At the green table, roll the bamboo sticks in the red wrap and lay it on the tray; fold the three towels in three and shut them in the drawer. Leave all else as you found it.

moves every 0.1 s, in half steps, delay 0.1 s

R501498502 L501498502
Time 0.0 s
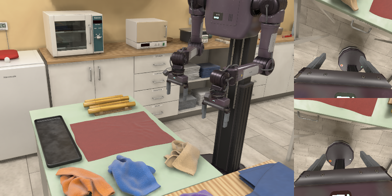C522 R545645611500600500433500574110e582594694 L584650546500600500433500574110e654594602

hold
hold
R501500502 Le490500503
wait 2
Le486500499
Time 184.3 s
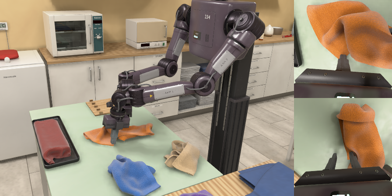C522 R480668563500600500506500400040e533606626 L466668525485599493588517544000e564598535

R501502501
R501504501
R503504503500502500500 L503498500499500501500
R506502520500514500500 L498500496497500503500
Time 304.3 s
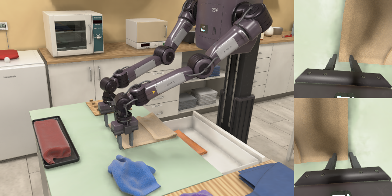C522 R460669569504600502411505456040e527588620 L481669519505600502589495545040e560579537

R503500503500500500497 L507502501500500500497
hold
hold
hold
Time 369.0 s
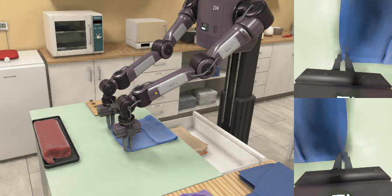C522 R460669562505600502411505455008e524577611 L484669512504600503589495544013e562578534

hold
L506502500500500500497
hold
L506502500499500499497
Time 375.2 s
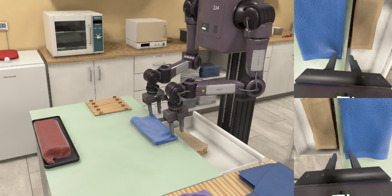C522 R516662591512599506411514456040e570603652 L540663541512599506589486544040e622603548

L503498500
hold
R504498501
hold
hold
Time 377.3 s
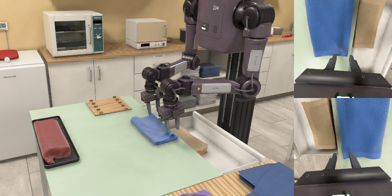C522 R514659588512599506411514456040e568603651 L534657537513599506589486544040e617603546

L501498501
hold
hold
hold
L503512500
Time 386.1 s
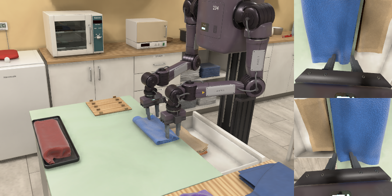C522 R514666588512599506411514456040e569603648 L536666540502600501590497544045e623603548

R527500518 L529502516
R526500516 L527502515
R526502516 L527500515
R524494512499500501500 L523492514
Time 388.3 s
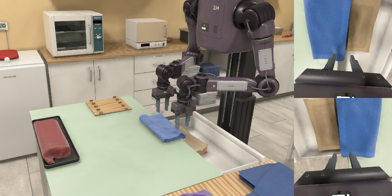C522 R525658593500600500411500455040e576600666 L547659548499600500590501544045e637601544

R521500504487500529500 L517502511487500529500e539478441
R521502504487500529500e469476562 L517502514487500529500e528476436
R518502504485500527500e460476553 L515502514487500529500e511476422
R518502504485500527500e452478545 L513502512487500529500e495476418
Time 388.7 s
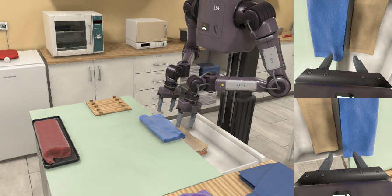C522 R529659594480597490413478456065e572596680 L550659551480597490587522543065e644596531

R518502504487500529500e451484531 L516502512487500529500e483482434
R520500505485500530500 L520500511487500529500e482490461
R520500508487500529500 L520500511485500527500e493498487
R520500508487500529500 L519500512485500527500e502502507
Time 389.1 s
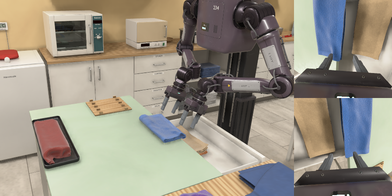C522 R533659594459589480420455460065e563592687 L553659553459589480580545540065e642592517

R513504504487500529500 L510504507487500529500e506504514
R503510500487500529500 L501510501487500529500e505506515
R497512497485500527500 L496512499487498529500e500506517
R497512497485500527500 L497512500487500529500e501508523
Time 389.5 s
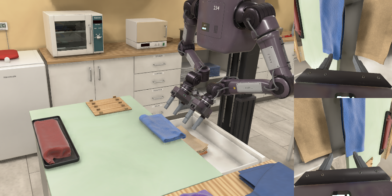C522 R535660595441576471432435466065e565592688 L555661554441576471568565534065e643593519

R497512500485500530500 L497512500484500529500e508508530
R500510500485500530500 L500512500484500529500e512508539
R501508499487500529500e526508481 L500510500487500529500e515508545
R500510500487500529500e538510481 L500510500487500529500e514508546
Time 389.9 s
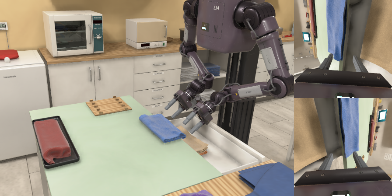C522 R535663595427557464449418475065e568593685 L554663554427557463551582525065e644595525

R500510500487500529500e545508476 L500510500487500529500e507510551
R497510497487500526500e544508471 L497510497487500526500e503510552
R481516491489500520500e536508468 L481516491489500520500e496508548
R468522484495498511500e516510468 L467522485495500511500e487510534
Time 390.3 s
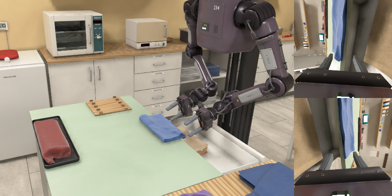C522 R534665595417537459467407484065e578595679 L554666554417536458532593516065e646596536

R476516488 L476516488
R490504496500500500500
hold
hold
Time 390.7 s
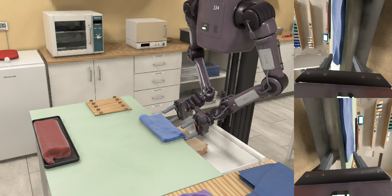C522 R529668592415531457472405486065e579597675 L549669552415531457528595514065e644598541

R486496492 L486496492
R467494482 L468492484
R458492480 L458490480
R463490481 L463490481
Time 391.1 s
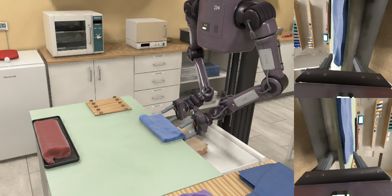C522 R526668591415531457472405486065e578597675 L546668550415531458528595514065e643598539

R478480488 L480480489
R496474499 L497472497
R503482503 L503480503
L503492503499500501500
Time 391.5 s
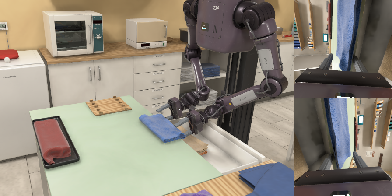C522 R521664588415531458472405486065e575597676 L541664547415531458528595514065e642598536

R501498501
L500500500
hold
hold
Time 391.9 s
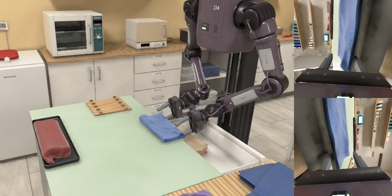C522 R521663588415531457472405486065e575597676 L541663547415531457528595514065e642598536

L500498500
L499500499
hold
hold
hold
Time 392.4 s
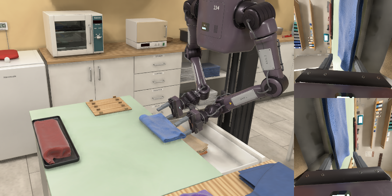C522 R521663588415531457472405486065e575597676 L541664547415531457527595514065e642598536

R500500500499500501496 L501498501500500500496
hold
R501498501500500500500
R503498500500500500496
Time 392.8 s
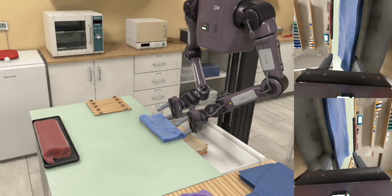C522 R521663588415531457473405486061e575597676 L541663547415531457527595514065e642598536

L503500500500500500496
R500500500500500500496
L500498500500500500496
R501498501500500500496 L500498500
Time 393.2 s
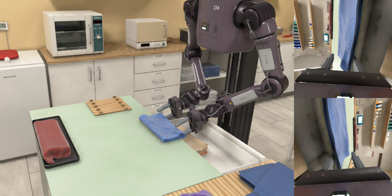C522 R521663588415531457472405486054e575597676 L541664547415531457528595514053e642598536

L500500500500500500496
R501500501500500500496 L501500501
L501498501500500500496
R500498500500500500496
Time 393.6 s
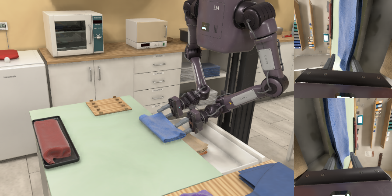C522 R521663588415531457472405486046e575597676 L541664547415531457528595514045e642598536

R501498499 L501500501500500500496
R503500500500500500496
R501500501 L500500500500500500496
R501500501500500500496
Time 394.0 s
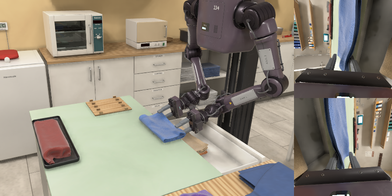C522 R521663588415531457472405486038e575597676 L541664547415531458528595514037e642598536

L501498499499500501496
R500498500500500500496
L501498501500500500496
R501498501500500500496
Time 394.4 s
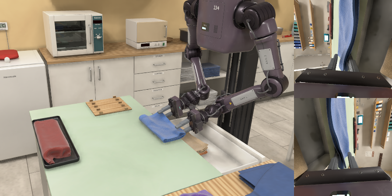C522 R521663588415531457472405486030e575597676 L541663547415531457527595514029e642598536

R501500501 L501500501500500500496
R501500501500500500496
L501500501500500500496
R500498500500500500496
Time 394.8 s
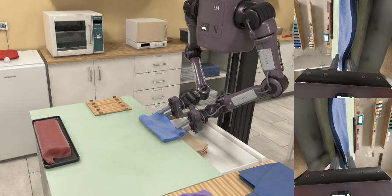C522 R521663588415531457472405486022e575597676 L541664547415531457528595514021e642598536

L500498500500500500496
R501500501500500500496
L501498499500500500496
R503500500499500501496 L503500500
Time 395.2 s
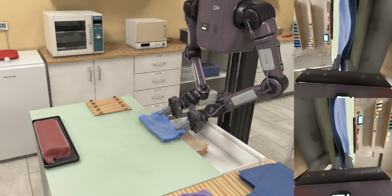C522 R521663588415531457472405486014e575597676 L541663547415531457528595514013e642598536

L501500501500500500497
R500498500500500500497
L500498500500500500497
hold
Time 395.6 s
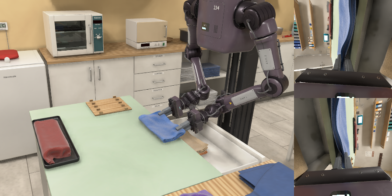C522 R521663588415531457472405486008e575597676 L541664547415531457528595514008e642598536

L501500501500500500497
R501498501500500500497
hold
R503500500
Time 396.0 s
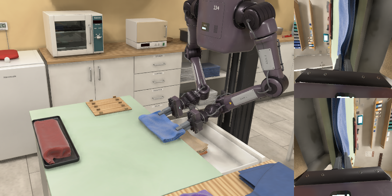C522 R521663588415531457472405486007e575597676 L541664547415531458528595514007e642598536

hold
hold
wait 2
R510480507504500493500 L511480505503500494500
R522462512507500487500 L523462511507500487500
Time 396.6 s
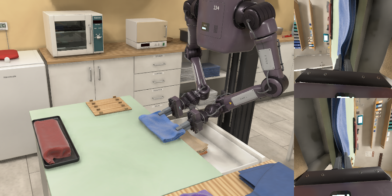C522 R521663588415532457471405486007e575597676 L541663547415532458529595514007e642598536

R529456516508500486500 L527456515509500484500
R529456516509500484500 L527456515508500483500
R529462516509500481500 L527462515508500483500
R532468516511500480500 L532468516509500481500
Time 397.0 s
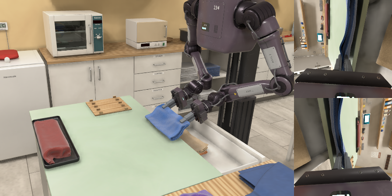C522 R527653591420545460460410480007e575593685 L547654550420545460540589520007e649594531

R533470515511500480500 L532470516511500480500
R531478513509500481500 L532478516511500480500
R526516513509502481500 L527516512509500481500e504496496
R516556509508502483500 L517556508507500484500
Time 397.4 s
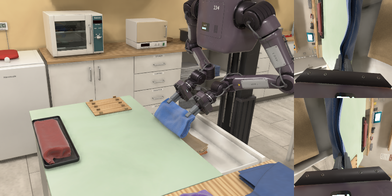C522 R534648595428559464448419473007e577589690 L553649554428559464553581527007e655591529

R499576499504500490500 L499576499504500490500
R483576492e484518476 L484576493
R486548495 L487548493
R496516499501500499500
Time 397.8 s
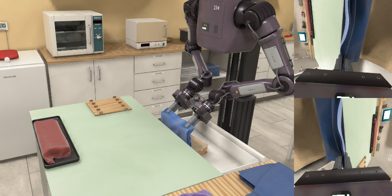C522 R533664594431564466443423472007e576591687 L553664553431564465557577528007e651593530

hold
hold
hold
L501500501
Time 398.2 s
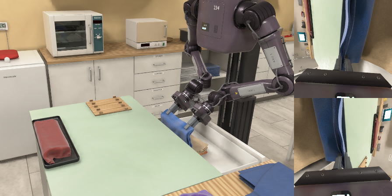C522 R533665594431564466443423471007e576592686 L553665553431564466557577529007e651593530

hold
R500500500 L500500503
hold
hold
